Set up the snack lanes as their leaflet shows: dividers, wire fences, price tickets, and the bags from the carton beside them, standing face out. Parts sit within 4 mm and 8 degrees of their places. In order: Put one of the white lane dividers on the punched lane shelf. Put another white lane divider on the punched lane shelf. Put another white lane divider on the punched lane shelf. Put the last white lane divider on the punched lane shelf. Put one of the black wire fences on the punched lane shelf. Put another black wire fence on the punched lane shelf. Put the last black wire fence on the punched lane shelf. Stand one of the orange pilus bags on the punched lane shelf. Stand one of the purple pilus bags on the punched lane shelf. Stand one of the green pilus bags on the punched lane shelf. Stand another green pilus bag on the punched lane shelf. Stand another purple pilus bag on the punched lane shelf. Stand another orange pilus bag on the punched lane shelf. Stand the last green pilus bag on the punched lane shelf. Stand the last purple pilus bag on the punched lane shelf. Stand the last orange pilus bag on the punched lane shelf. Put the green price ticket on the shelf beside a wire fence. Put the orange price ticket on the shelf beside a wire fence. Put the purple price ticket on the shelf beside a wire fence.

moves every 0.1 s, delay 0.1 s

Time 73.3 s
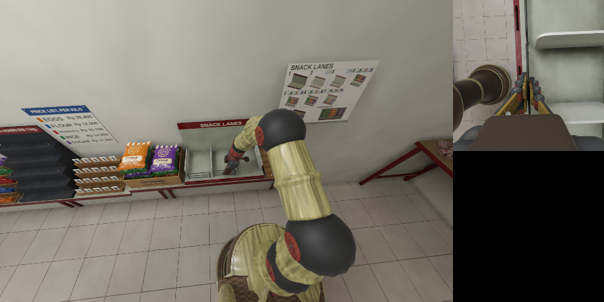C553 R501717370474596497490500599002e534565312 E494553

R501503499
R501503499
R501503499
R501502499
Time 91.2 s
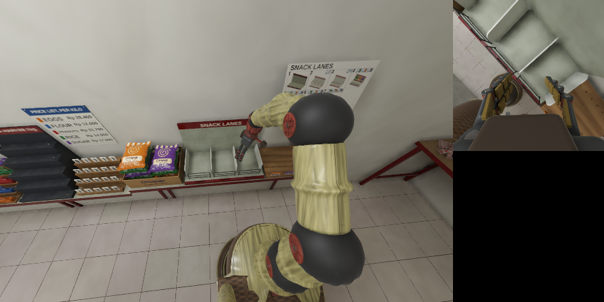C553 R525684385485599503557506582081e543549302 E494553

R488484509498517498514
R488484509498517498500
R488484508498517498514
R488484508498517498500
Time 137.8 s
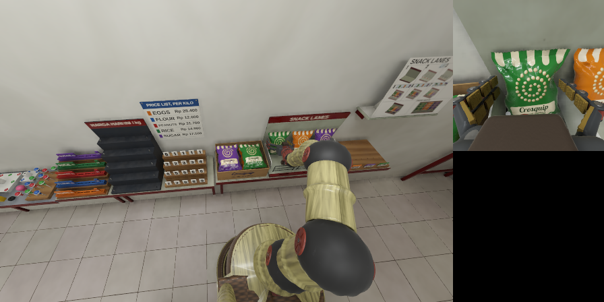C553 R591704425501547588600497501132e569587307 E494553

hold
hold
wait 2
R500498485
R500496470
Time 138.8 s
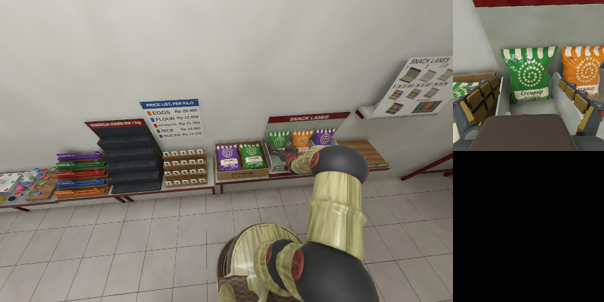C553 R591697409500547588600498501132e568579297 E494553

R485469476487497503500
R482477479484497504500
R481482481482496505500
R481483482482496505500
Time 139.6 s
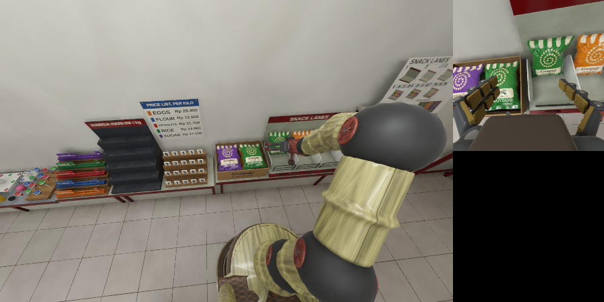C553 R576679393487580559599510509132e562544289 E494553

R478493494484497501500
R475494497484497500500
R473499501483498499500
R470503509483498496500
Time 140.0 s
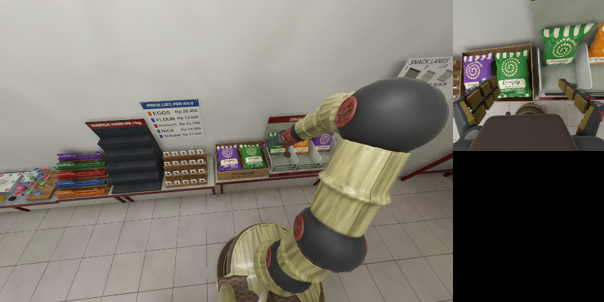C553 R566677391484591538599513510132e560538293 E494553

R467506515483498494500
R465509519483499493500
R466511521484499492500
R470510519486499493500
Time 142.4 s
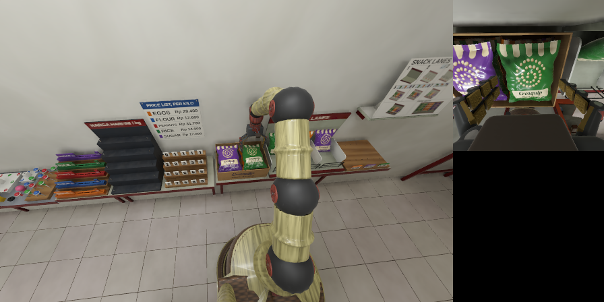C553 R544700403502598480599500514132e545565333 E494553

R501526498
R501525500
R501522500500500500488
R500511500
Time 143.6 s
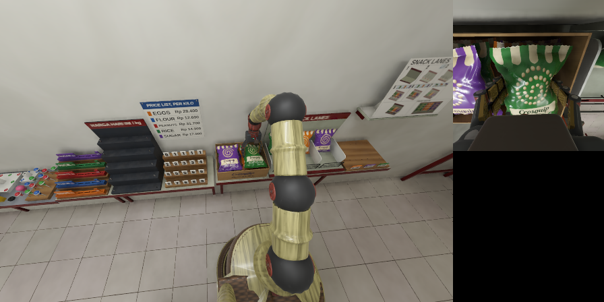C553 R544712403502598480599500514095e545572339 E494553

R500499498500500500490
R500499499500500500490
hold
hold
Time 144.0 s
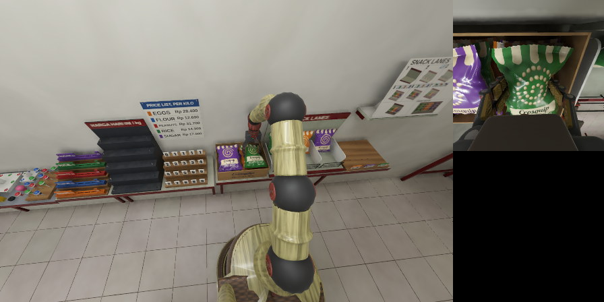C553 R544712403503598480599500514084e545572339 E494553

hold
R500499498500500501497
hold
hold
hold
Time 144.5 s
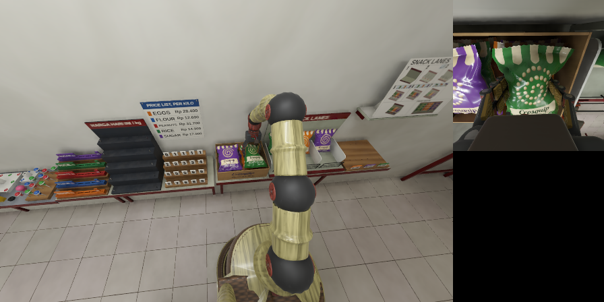C553 R544712403502598480599500514083e545572339 E494553

hold
R501484499
R501468499
R501456499
R502452497501500500500
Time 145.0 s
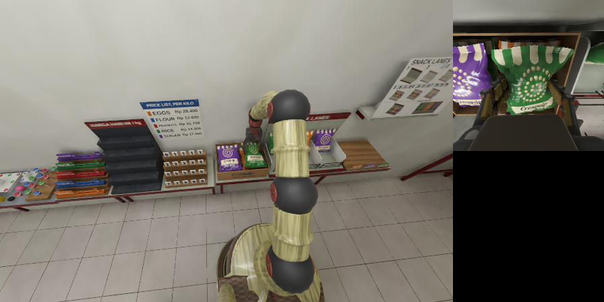C553 R544705403502598481599500514083e545568336 E494553

R508451496505501502500
R515455492509501504500
R522464487512502505500
R525473486515503506500
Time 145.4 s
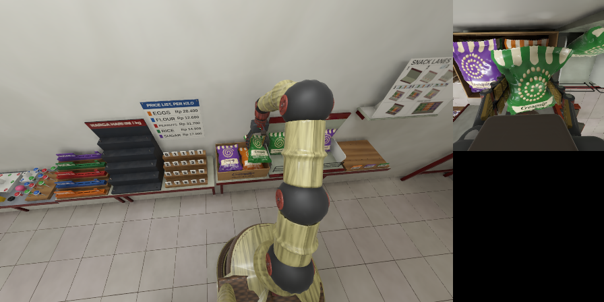C553 R548684400498600491599503513083e548555323 E494553

R526481485515503507500
R525484486515502507500
R525485487516502506500
R525485488517502506500
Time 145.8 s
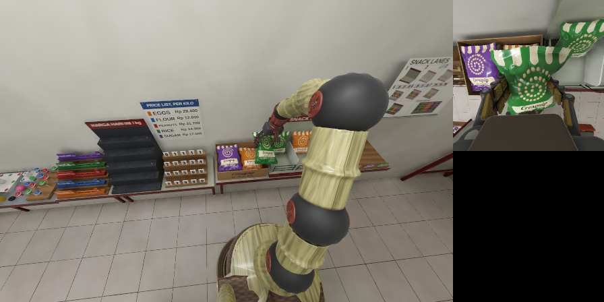C553 R559676395488598515599511511083e555543306 E494553

R524487491517502505500
R524489495517502503500
R524492499517502502500
R524494502517502501500
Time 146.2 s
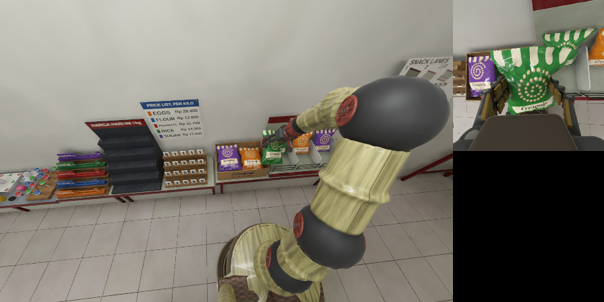C553 R569672393482590540598515511083e560538293 E494553

R523496504517501499500
R523498507517501498500
R522499509518502498500
R521500512518502497500
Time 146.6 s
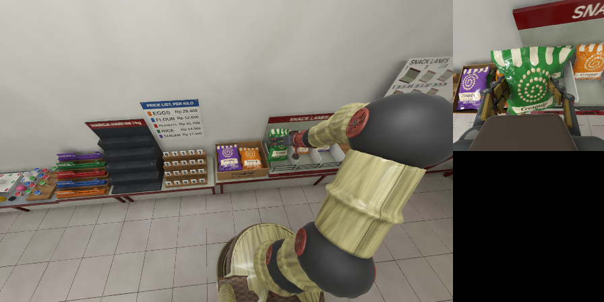C553 R580671396483577562599512512083e563540288 E494553

R520500513518501496500
R519500514518501497500e509524506
R518503516519502497500
R517508517518502497500
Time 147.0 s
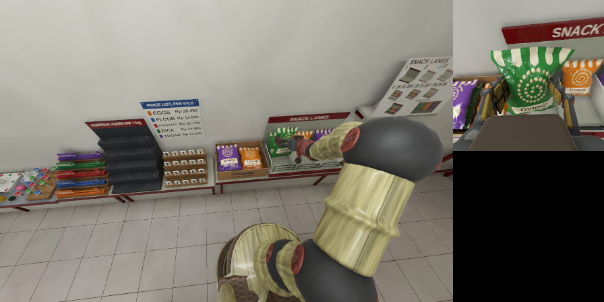C553 R589672403488558580599505512083e566550287 E494553

R512513516516501498500
R505516515513500499500
R500510509508500500500
hold
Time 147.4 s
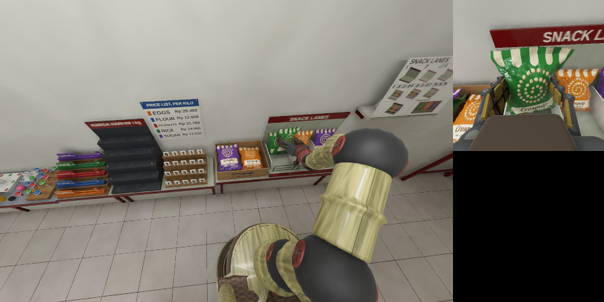C553 R594679409490541591599500511083e571563294 E494553

hold
hold
hold
R499499500
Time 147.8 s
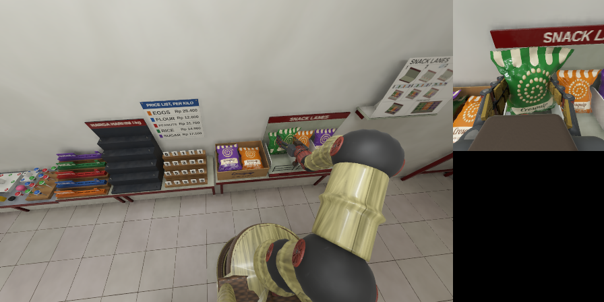C553 R593679409490540591599500511083e572564295 E494553

R498499500
R497498499
hold
hold
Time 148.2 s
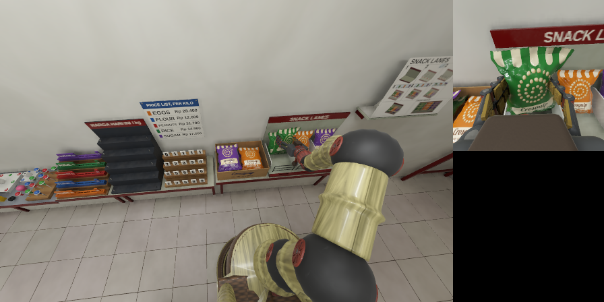C553 R593679409490540591599500511083e572564295 E494553

hold
hold
hold
hold
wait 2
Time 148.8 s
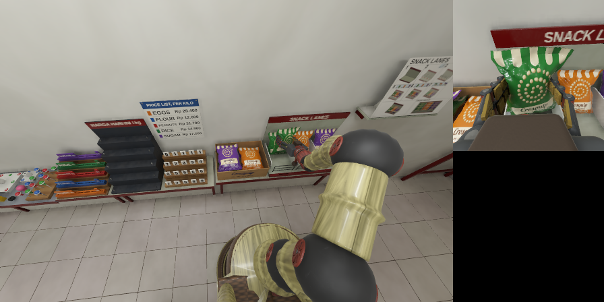C553 R593679409490540591599500511083e572564295 E494553

hold
hold
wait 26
R499511500501504499500
R499524502502507498500
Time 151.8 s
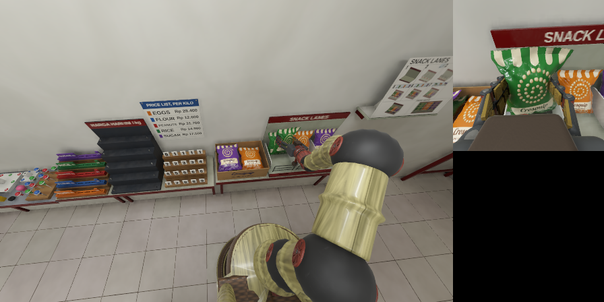C553 R593679410491539591599500510083e572564295 E494553

R498532503502508498500
R499532503501507499500
R499530501501505499500
R499527500
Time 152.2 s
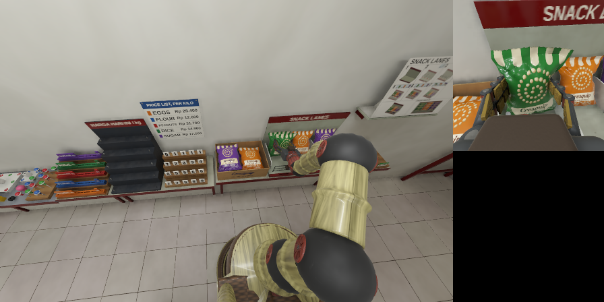C553 R593693411501538593600498500083e571574301 E494553

R498522502498501500500
R499517505496501500500
R499511507494501499500
R498507508492500499540
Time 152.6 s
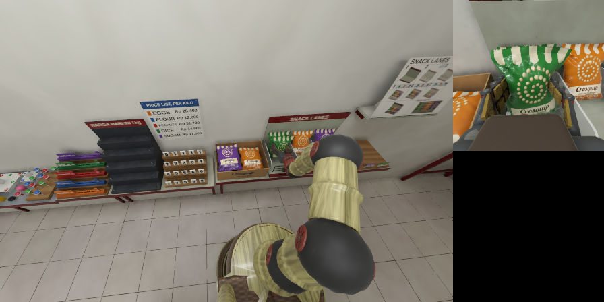C553 R592703413503541591600497498083e572581307 E494553

R498500506495500499540
R499499500498500500540
R499499498500500500540
R500497499500500500540
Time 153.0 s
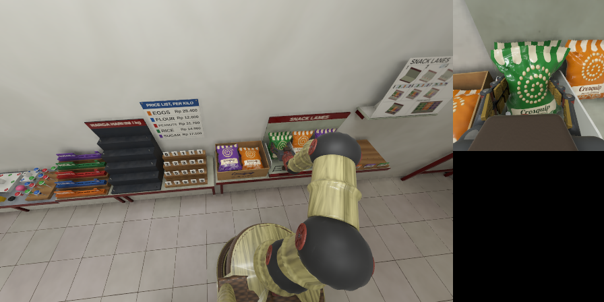C553 R592705415503547588600496498083e571580308 E494553

R500498499500500500540
R500498499500500500540
hold
hold
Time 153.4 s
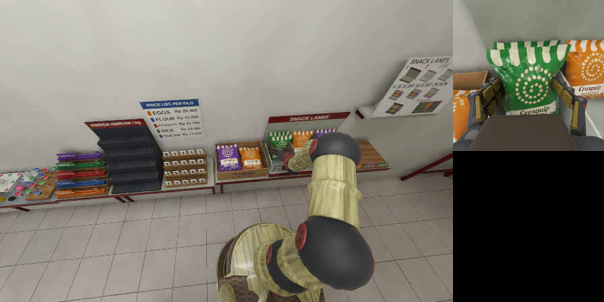C553 R592705415503547588600496498110e571580308 E494553

hold
hold
hold
R499498499
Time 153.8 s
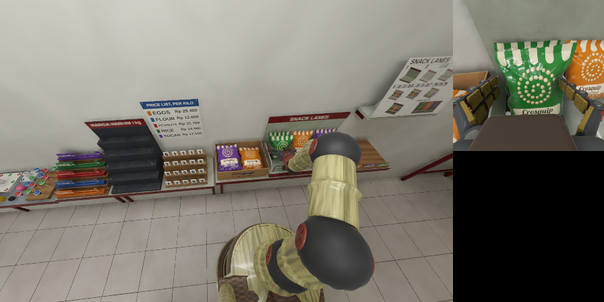C553 R592705415503547588600496498131e571580308 E494553

hold
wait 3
R500497498
R500497497
hold
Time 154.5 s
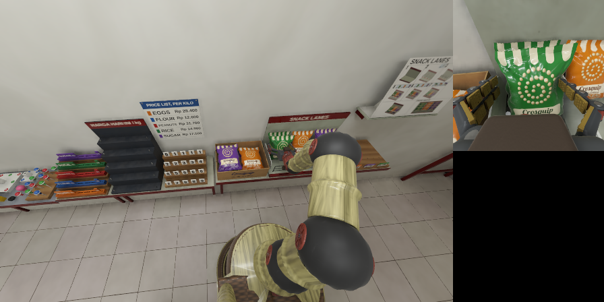C553 R592705415503547588600496498131e571580308 E494553

hold
hold
R503497486
R506495473
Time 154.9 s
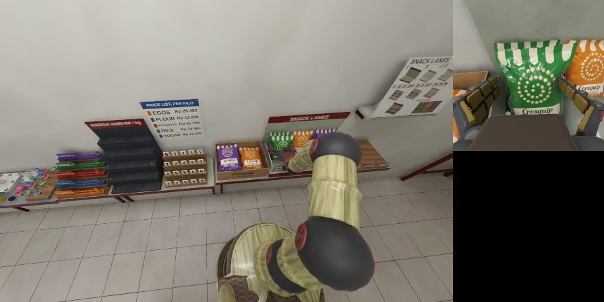C553 R592704414503547588600496498131e571580308 E494553

R504486464
R499475463
R491466467497499501500
R483462472493498503500
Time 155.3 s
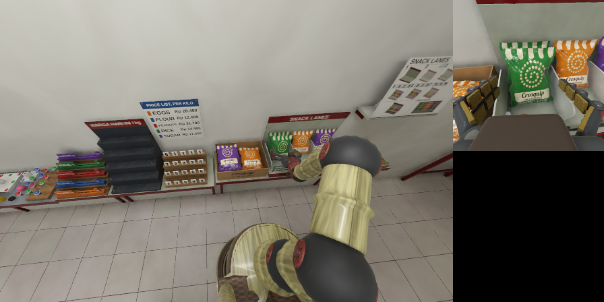C553 R593697400503547588600497498132e571573298 E494553

R472469480489497505500
R464479487485495507500
R461483491483494508500
R461484491483494508500
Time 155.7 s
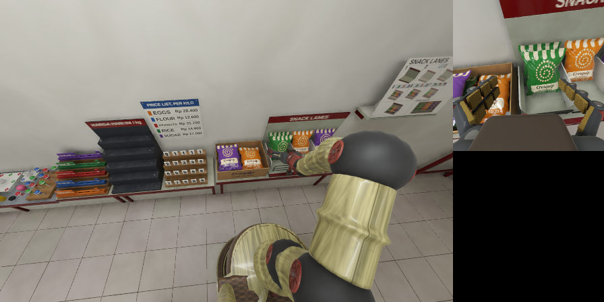C553 R581685393494562578600505504132e564557287 E494553

R461484490483495508500
R461484490483495508500
R460486492484495507500
R460490494484495506500
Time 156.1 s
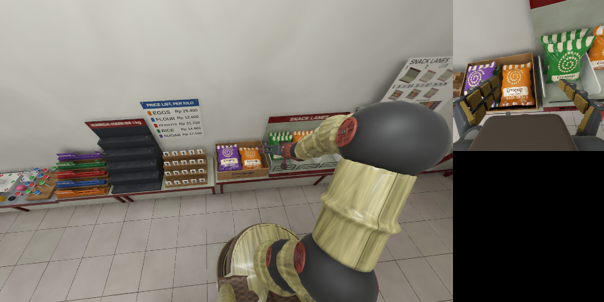C553 R564679388482578560598517508132e559542286 E494553

R459492497485495504500
R459494500485496502500
R458496501485497500500
R455499505486497498500
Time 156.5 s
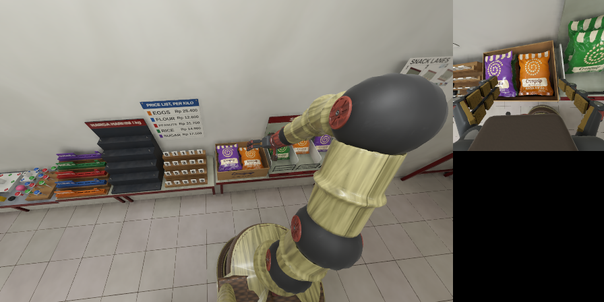C553 R547676387476588540597523509132e555536291 E494553

R453502508487497496500
R452505512487497493500
R451507514487497491500
R450509516487498490500
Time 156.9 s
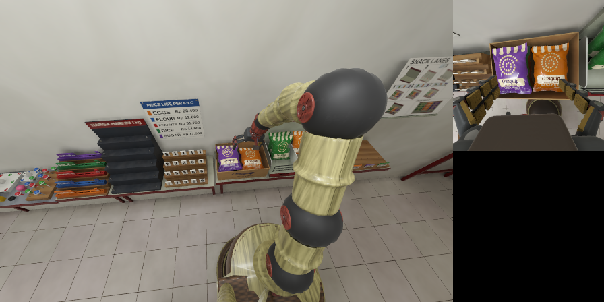C553 R529677391482596523598517509132e546538300 E494553

R451509516488498490500
R458508513490498491500
R467506510492499493500
R481502505496500497500
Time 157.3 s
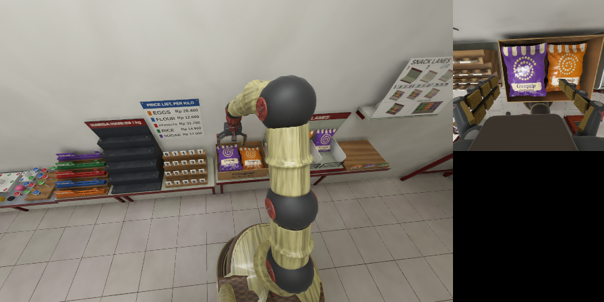C553 R509682397497600504599502510132e532548313 E494553

R495499500499500500500
hold
hold
hold
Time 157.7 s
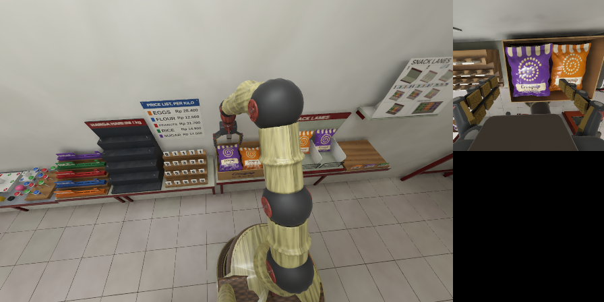C553 R504683399501600500599499510132e529551317 E494553

hold
R500500500
R501500500
R502499500
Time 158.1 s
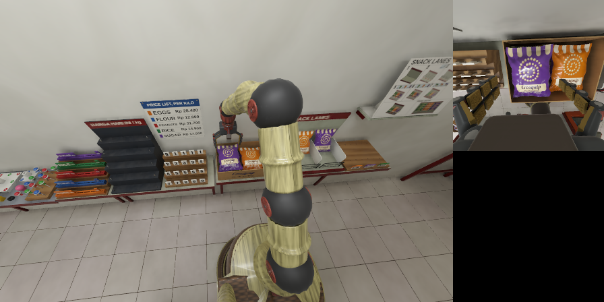C553 R504683399500600500599500510132e529551317 E494553

hold
hold
hold
R502507499494499500500
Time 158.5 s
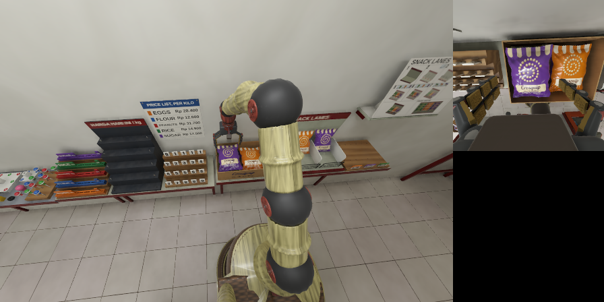C553 R504683399500600500599500510132e528551317 E494553

R503517500489498499500
R503528502487498499500
R503532501489498499500
R502531499493499499500
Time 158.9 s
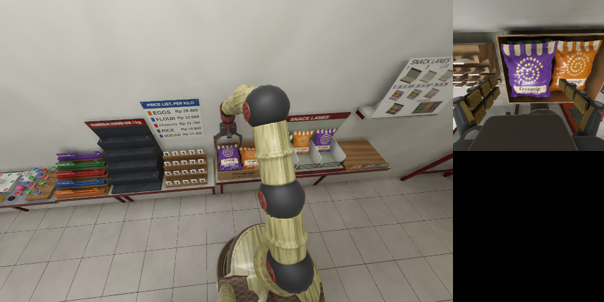C553 R505690400502599487599500513132e527560327 E494553

R502527498498500500500
R502525497
R502525498
R501525500
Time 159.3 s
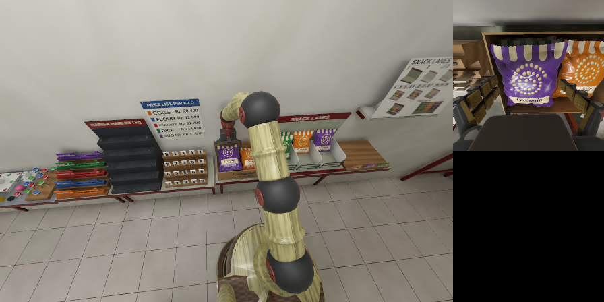C553 R505705399502598481599500514132e525568334 E494553

R501522500500500500488
R501511499
R501501498501500500490
R500495499
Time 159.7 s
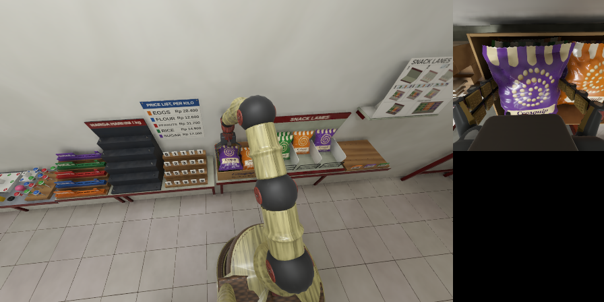C553 R505713399502598480599500513131e524574337 E494553

R500494498
R501495498500500500490
R501496499500500500490
R501497500500500500490
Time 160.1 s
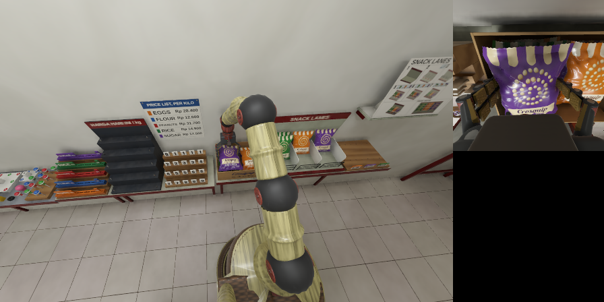C553 R505711399503598481599500513122e524572337 E494553

R501498499500500501490
R501498499500500501490
R501498499500500500490
R501498499500500500490
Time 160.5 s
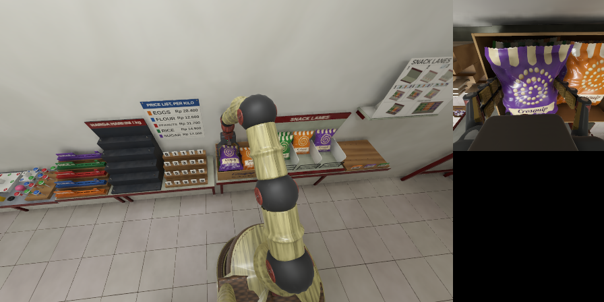C553 R505711399502598481599500513113e525572337 E494553

R501499498500500500490
R501499499500500500490
R501499499500500500490
R501498499500500501490
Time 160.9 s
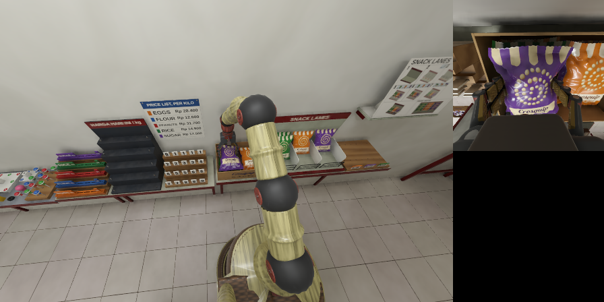C553 R505711400503598481599500514095e524572337 E494553

R501499499500500501490
R501499499500500500490
hold
hold
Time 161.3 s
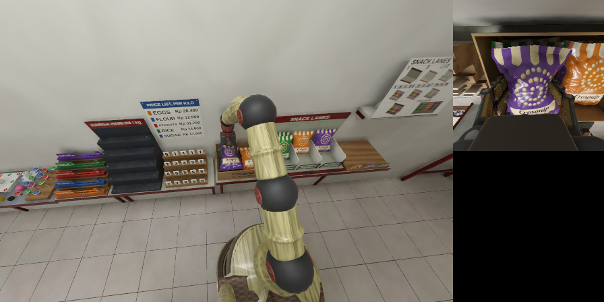C553 R505711400503598481599500514083e524572337 E494553

hold
hold
R501499499500500501496
R501499499500500501509
hold
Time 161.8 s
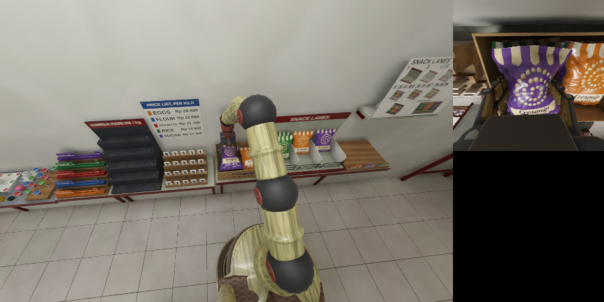C553 R505711400503598481599500514081e524572337 E494553

hold
hold
hold
hold
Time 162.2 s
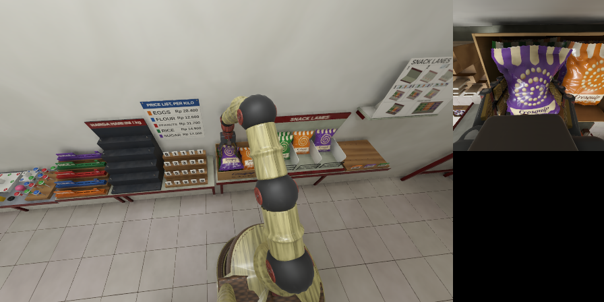C553 R505711400502598481599500514083e524572337 E494553

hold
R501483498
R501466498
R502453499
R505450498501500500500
